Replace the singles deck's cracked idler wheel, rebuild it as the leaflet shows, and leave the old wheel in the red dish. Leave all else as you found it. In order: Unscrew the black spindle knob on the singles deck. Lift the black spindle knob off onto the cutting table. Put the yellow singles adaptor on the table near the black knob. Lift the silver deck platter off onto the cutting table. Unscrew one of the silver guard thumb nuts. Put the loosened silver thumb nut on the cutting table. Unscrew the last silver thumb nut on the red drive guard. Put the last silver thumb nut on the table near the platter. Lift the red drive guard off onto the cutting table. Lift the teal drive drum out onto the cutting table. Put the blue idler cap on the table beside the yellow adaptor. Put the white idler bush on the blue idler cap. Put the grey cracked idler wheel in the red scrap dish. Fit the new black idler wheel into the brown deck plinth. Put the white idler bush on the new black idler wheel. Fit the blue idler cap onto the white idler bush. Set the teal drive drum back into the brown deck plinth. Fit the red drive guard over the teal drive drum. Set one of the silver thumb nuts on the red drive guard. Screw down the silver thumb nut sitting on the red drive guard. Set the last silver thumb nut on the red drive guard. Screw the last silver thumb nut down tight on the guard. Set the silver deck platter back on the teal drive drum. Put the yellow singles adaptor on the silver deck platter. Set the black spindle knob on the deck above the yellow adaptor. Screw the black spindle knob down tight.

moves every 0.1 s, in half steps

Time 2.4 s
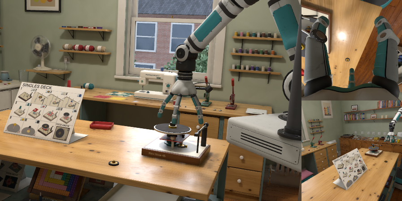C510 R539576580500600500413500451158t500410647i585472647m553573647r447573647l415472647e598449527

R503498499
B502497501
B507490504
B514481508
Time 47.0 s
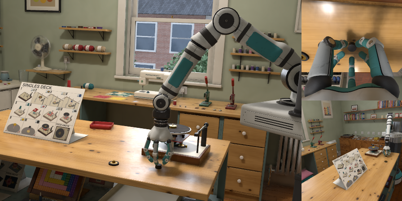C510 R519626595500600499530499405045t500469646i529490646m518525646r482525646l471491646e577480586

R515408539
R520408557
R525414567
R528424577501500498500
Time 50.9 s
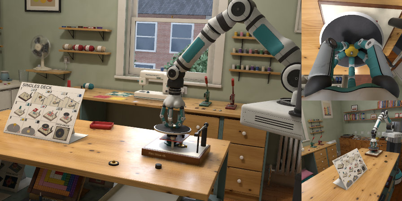C510 R535601647500600500530500405032t500476645i523493645m515519646r486519645l476492646e597467608

R504452498
R504444493
R504456472
R506478444
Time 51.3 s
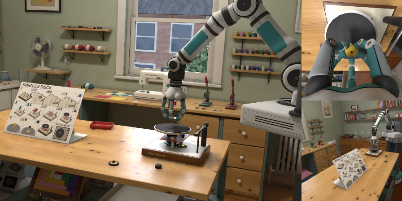C510 R535591644500600500530500405032t500476645i523493645m515519646r486519645l476492646e601462604

R507504418
R507520403
R509532400i487504494m491490494l513506493
R509538400
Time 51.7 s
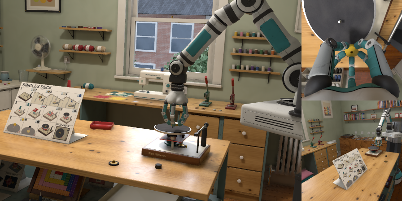C510 R536595625500600500530500405032t500476645i523492645m515519646r486519645l476492646e601459596

R509544403499500502500
R509548403
R510552406
R508554409
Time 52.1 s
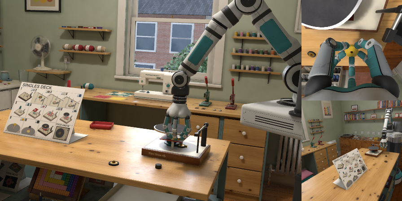C510 R538606604500600500530500405032t500476645i523492645m515519646r486519645l476492646e596461589

R508558412
R508564416
R508572423
R507574435
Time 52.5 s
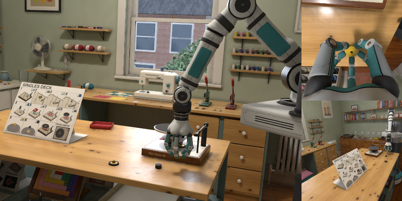C510 R539620586500600500530500405032t500476645i523492645m515519646r486519645l476492646e587468581

R505566460
R504554483
R502536497
R503520499
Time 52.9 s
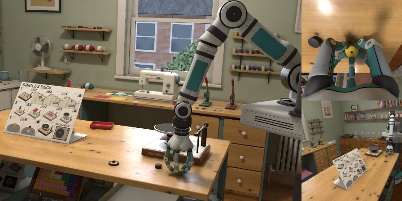C510 R539633581500600500530500405032t500476645i523492645m515519646r486519645l476492646e579476579

hold
R503500499
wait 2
Rt500503499i494502497m495495497r504495497l507503497
R502496501t500499500i499500500m500499500r500499500l501500500
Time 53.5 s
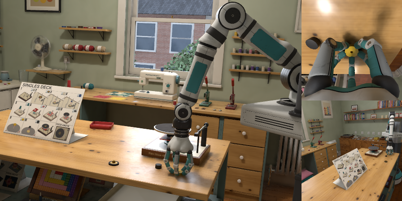C510 R539634581500600500530500405033t500476645i523492645m515520646r486520645l476492646e579477579

Ri501500500m500501500r500501500l499500500
R503494499m500501500r500501500
R503494499t500499500i501500500m500501500r500501500
R503492499m501501500r499501500l499500500
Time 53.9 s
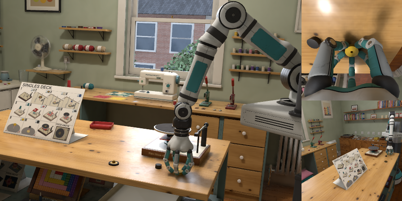C510 R539633581500600500530500405036t500474645i525492646m516521646r485521646l475491646e579476579

R503492499t500495500i505498500m503504500r497504500l495498500
R503492499t500494500i506498500m504506500r496505500l493498500
R503494499t500494501i506498500m503505500r496505500
hold
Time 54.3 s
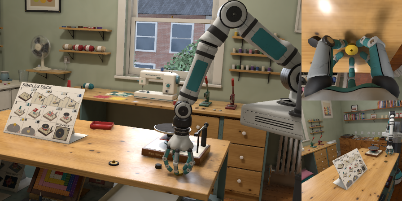C510 R539632581500600500530500405049t500468646i530490646m520526646r481526646l468489646e580475579

Rt500498501i502499501
hold
R502494501t500497500i503499500m501502500r498502500l498500500
R502474501t500494500i505498500m503505500r496505500l495499500
R504452501t500491500i508497500m505508500r495507500l492498500
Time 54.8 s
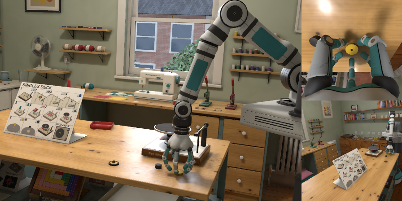C510 R539630581500600500530500405055t500464646i534489646m521528646r479529646l466489646e581474579

R503426502t500490500i510497500m506509500r494509500l490497500
R502408508500502500500t500489500i511497500m507510500r493509500l489496500
R502400516t500489500i512497500m507510500r493510500l489496500
R502400523500504500500t500489500i512496500m507510500r493510500l489496500
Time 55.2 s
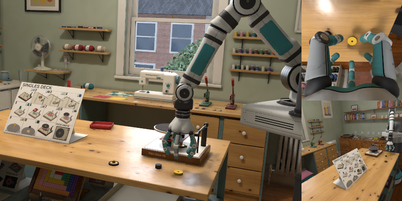C510 R539612583499600500529500404081t500451647i546485646m528539646r472539646l454485646e593462579

R499404533501506498500t500489500i512496500m507510500r493510500l488496500
R498408542501506498500t500488500i512496500m507510500r493510500l488496500
R498414554500508500500t500488500i511496500m507510500r493510500l488496500
R497422565500510500500t500488500i511496500m507509500r493510500l489496500
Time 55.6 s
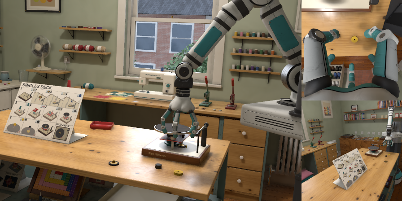C510 R539592592499600500524500403110t500437647i559481647m537551646r463551646l441481647e606453581

R497434577500512500500t500489500i511496500m507509500r493510500l489496500
R497444584501514498500t500489500i511496500m507509500r493509500l489496500
R497458592501514498500t500489500i511497500m507510500r493509500l489497500
R496470596500516500500t500489500i511497500m507510500r493509500l489497500
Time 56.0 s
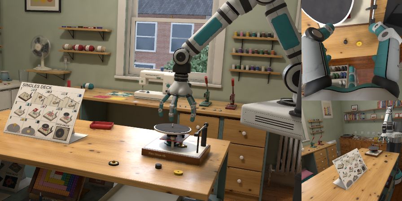C510 R537580609500600500515500401138t500423647i573476647m545562647r455562647l427476647e612451586

R498484600500516500500t500491500i511497500m507510500r493509500l489497500
R497494602500516500500t500491500i509497500m506508500r494508500l491497500
R496508600500516500500m503504500
R498520597503516499500r499502500
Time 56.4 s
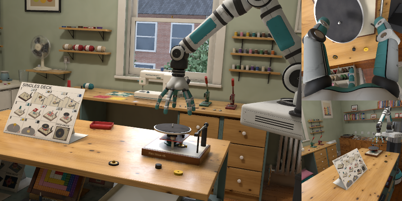C510 R536579631500600499503499400158t500411647i585472647m553573647r447573646l415472647e609454595

R497532587503514499500
R498542571502512501500
R502548544
R502544518
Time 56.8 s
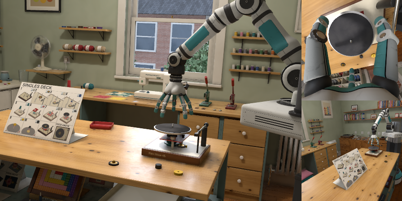C510 R535588647500600499494499400158t500410647i585472647m553573647r447573647l415472647e602461604

R502524504
R503506499
hold
hold
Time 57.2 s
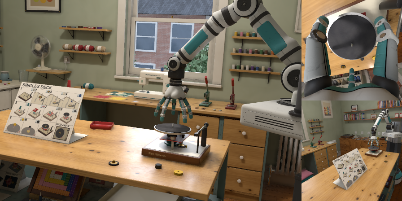C510 R535591647500600500494500400158t500410647i585472647m553573647r447573647l415472647e601462605

hold
Rt500496498i505498498m503504498r497504498l495498498
Rt500486492i514495493m508511493r492512493l486495493
Rt500478485i522493486m514518486r486518486l478493486
Rt500478483i522493484m514519484r486519484l478493484
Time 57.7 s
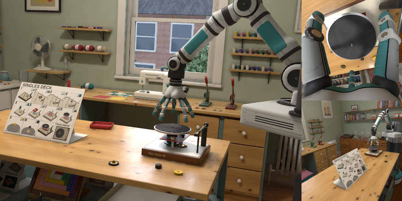C510 R535591647500600500495500400158t500401642i594469643m557579643r443580643l406469643e601462605

hold
hold
Rm502503497
Rt500499499
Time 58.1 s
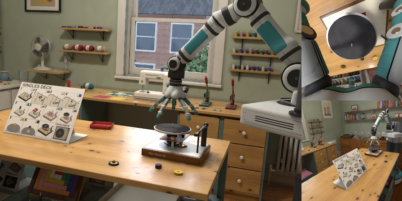C510 R535591647500600500494500400158t500383628i612464629m569595629r431595629l388464629e601462605

R503502499t500501501i499500501m499499501r501499501l501500501
R503524499t500505504i495502503m497496503r503496503l505502503
R503548499500502500500
R503562499m497496503r503496503
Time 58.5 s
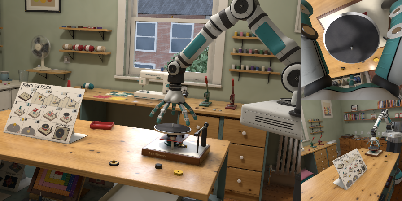C510 R535598647500600500494500400158t500387631i607465632m567592632r433592632l393465632e599465607

R503560499t500505504i495501502m497496503r503496503l505501502
R503546499t500503502i498501502m498498502r502498502l502501502
R503526499t500506504i493502505m496494505r504494505l507502505
R503510499t500502502i498501501m499498501r501498501l502501501
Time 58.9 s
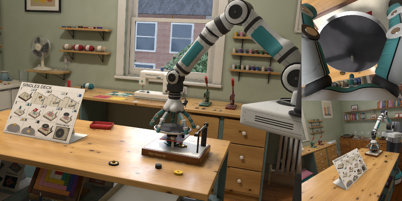C510 R535607647500600500494500400158t500392634i602467636m563587635r437587636l398467636e594470609

Rt500501501i497501502m499498501r501498501l503501502
Ri501500499m500501499r500501499l499500499
hold
Rt500501501i498501502m498498502r502498502l502501502
Rt500505504i494502505m496495505r504495505l506502505
Rt500508506i491503507m495492507r506492507l509503507
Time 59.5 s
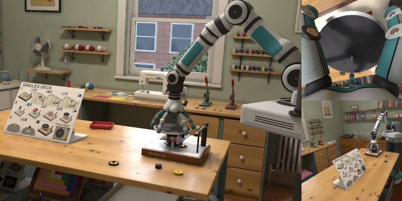C510 R535607647500600500494500400158t500394636i600468637m562585637r438585637l400468637e594470610

Rt500510507i489503507m494491507r506491507l511503507
Rt500511507i488503507m493490507r507490507l512503507
Rt500510506i498500501m499499501r504495503l506502504
Rt500502501i497501501m498498501r501498501l502501501
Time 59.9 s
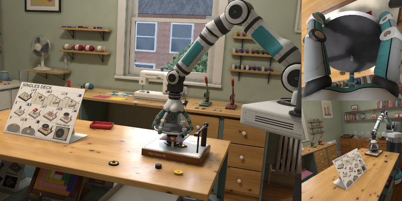C510 R535607647500600500494500400158t500404644i594470642m559580642r443580642l407470643e594470609

Rt500505501i485505506m491487506r509488505l514505505
Rt500514504i471510509m482475509r517476509l528509508
Rt500521506i461513510m476467510r523467510l538512509
Rr522469509
hold
Rt500520506i463512509m477470509
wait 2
R504484501
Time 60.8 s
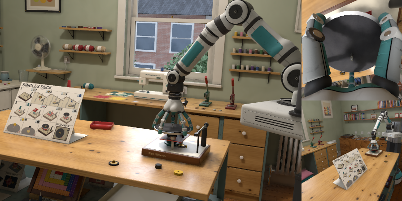C510 R535607647500600500494500400158t500405643i591470643m557577643r444577643l409470643e594470610

R504466501
R502448501
R503436502
R510426507
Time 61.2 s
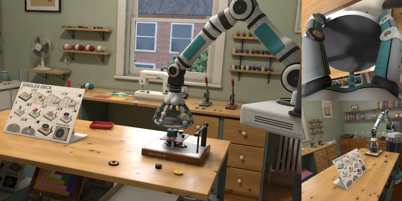C510 R535597647500600500494500400158t500405643i591470643m557577643r444577643l409470643e598466607

R518416517
R539422538
R562436558
R576456570
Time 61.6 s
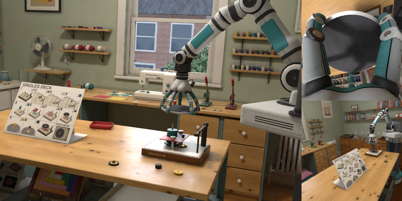C510 R545583657499600500494500400158t500405643i591470643m557577643r444577643l409470643e608459606

R578470574
R580488575
R581500576
R580514575
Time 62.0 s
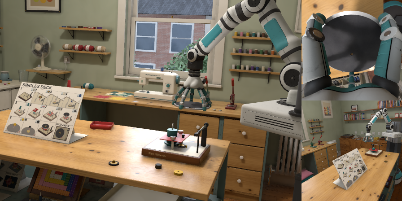C510 R561582673499600500494499400158t500405643i591470643m557577643r444577643l409470643e615457611

R577526573
R573544568
R567558562
R557572555i463511509m477471509r523470509l536513509
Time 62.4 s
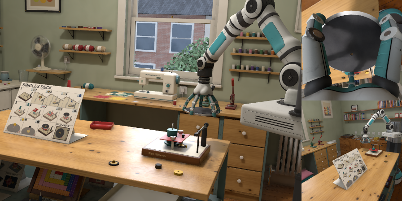C510 R574591686500600499494499400158t500405643i591470643m557577643r444577643l409470643e618462622

R549582545
R537590534
R529596524
R521602516
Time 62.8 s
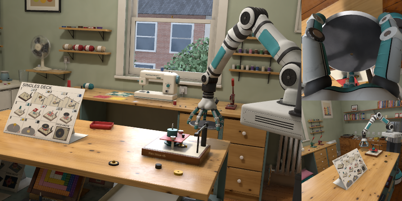C510 R583614695500600499494499400158t500405643i591470643m557577643r444577643l409470643e616474634

R513600509
R505582503
R503560499
R501536498
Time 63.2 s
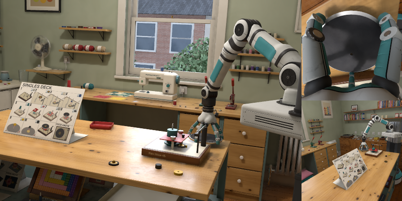C510 R584632696500600499494499400158t500405643i591470643m557577643r444577643l409470643e613486642

R501518498
R498502499
hold
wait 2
R501500498t500510503i481505506m488486506r511486506l518507506
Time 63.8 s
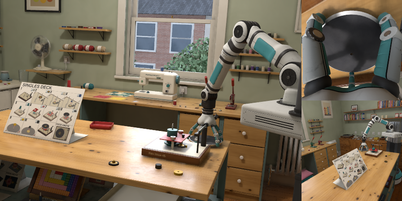C510 R584633696500600500494500400158t500405643i591470643m557578643r444577643l409470643e613488643

Rt500501500i500500501m500500501r500500501l500500501
Rt500499500i501500500m500501500r500501500l499500500
Rt500499500
Rt500499500i499500500m499500500r500499500l500500499
Rt500500499i500500499m500500499r500500499l500500499
Rt500496496i503499496m502503496r497503496l496499496
Rt500491493i508498493m505507493r494508493l491497493
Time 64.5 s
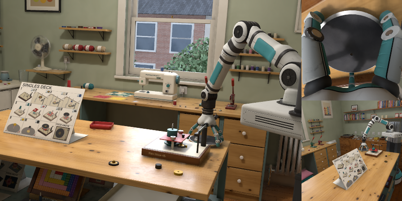C510 R584634696500600500494500400158t500402642i594469641m559580641r442580642l407470642e613488643

Rt500487491i512496491m507511491r492510491l488496492
R503498499t500489492i511497493m507510493r493509493l489497493
Rt500494496m504506496r496505496
Rl497499498
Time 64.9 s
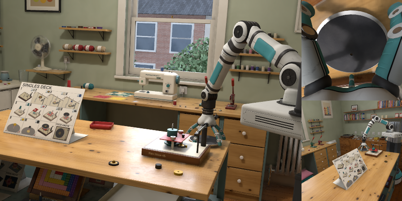C510 R584634696500600500494500400158t500388631i606466633m566591632r434590633l394466633e613488643

hold
hold
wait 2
R501474498t500506504i496501502m498497502r503497502l503501501
R501448498t500509507i493502505m496494505r505494505l507502504
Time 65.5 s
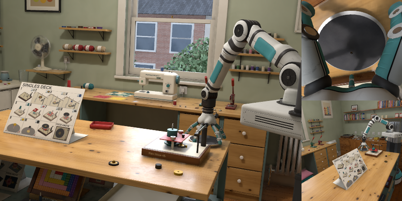C510 R584630696500600500494500400158t500391633i604466634m565590633r435589634l395466633e613487643

R499420497500502500500t500511509i490503507m494492507r506492507l509503506
R499404494500506500500t500511508i489503508m493491508r506491508l510503508
R497394493500514500500t500511507i489504508m494493506r507491508l511504508
R495394489500522500500t500511506i489504507m494492506r507490507l511504508
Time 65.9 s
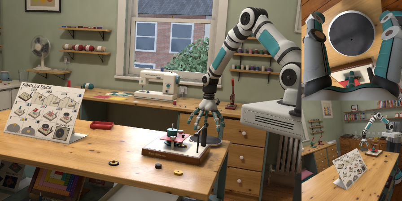C510 R584610695500600501486501401158t500404644i593470642m558581641r442579642l406470642e617474635

R491394484498530499500t500509504i489504505m494492506r507490505l512504506
R487396479498538499500t500507502i488504503m494491505r507490503l512504504
R482398473498552499500t500506501i490503502m493490503r506492502l512504502
R478402468500566500500i491503500m493490501r506492500l510503500
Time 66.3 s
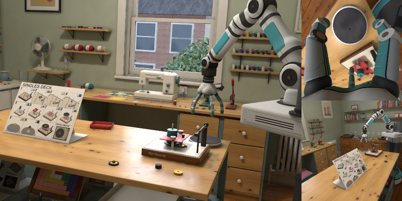C510 R580588690500600501454501411155t500414647i579475647m550570647r451568647l421475647e620462623

R474412463499578502500t500503500i491503500m494492500r506492500l509503500
R470422458499586502500t500504500i490503500m495493500r506492500l509503500
R468436457498592499500t500507500i490503500m495492500r506492500l510503500
R467450456498594499500t500509500i490503500m494491500r507491500l510503500
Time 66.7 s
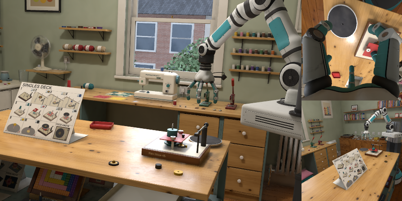C510 R573573681500600501410501457134t500421647i567478647m544560647r458558647l432478647e623455612

R468462454499594502500t500510500i489503500m493491500r507491500l511503500
R470470456499594502500t500510500i489504500m493491500r507490500l511503500
R470478456497596501500t500509500i489504500m493491500r507490500l511504500
R470486456500596500500t500509500i489504500m493490500r507490500l511504500
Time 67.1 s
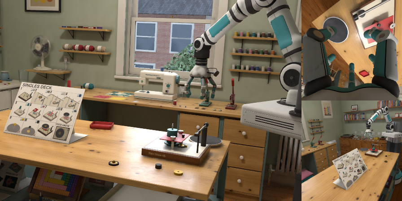C510 R566567672500600500404500526107t500433647i555483647m536549647r466546647l445482647e623452606

R470490456500594500500t500509500i489504500m493490500r507490500l511504500
R470496456499594502500t500509500i488503500m493490500r507491500l511504500
R470500456499596502500t500509500i488503500m493490500r507490500l511504500
R470504456499596502500t500509500i488503500m493490500r507490500l512504500
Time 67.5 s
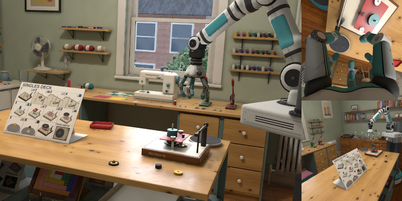C510 R559567662500600500444500583082t500444647i541486647m527538647r474535647l457487647e622451602

R470506456500594500500t500510500i489504500m493490500r507490500l512503500
R470512456500594500500t500511500i489504500m493490500r507490500l512503500
R470516456499596502500t500511500i489504500m493491500r507490500l511503500
R470518456499596502500t500511500i488504500m493491500r507490500l511504500
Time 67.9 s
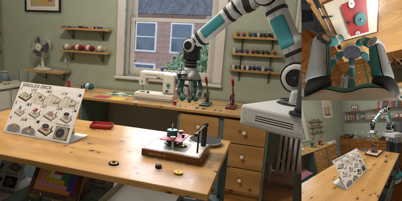C510 R552570652500600500511500599054t500457647i529491647m519526647r482524647l471490647e619451600

R470520456500596500500t500511500i488504500m493490500r507490500l511504500
R470524456500596500500t500511500i488504500m493490500r507490500l512504500
R470528456499594502500t500511499i494502499m493490499r504495499l508503499
R471530454501594503500t500512499i494502499m496495499r504495499l506502499
